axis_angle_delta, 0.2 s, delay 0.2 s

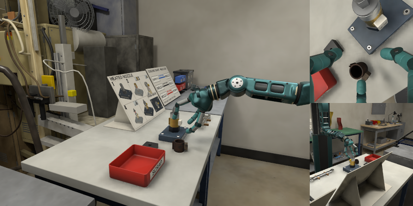R 490 148 102, 51 17 -84, -69 -51 -52, 73, tips 0 -45 153, 39 22 153, -38 22 153. Base. Camera 46 781 369, 68 -70 -24, -72 -70 0

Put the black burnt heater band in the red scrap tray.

position: -1.3 4.8 -1.7; rotation: 0.02 0.97 0.22 13.9; gripper: 7.3; thumb: 0.0 0.0 0.0; index: 0.1 0.0 0.0; middle: 0.1 -0.1 0.0
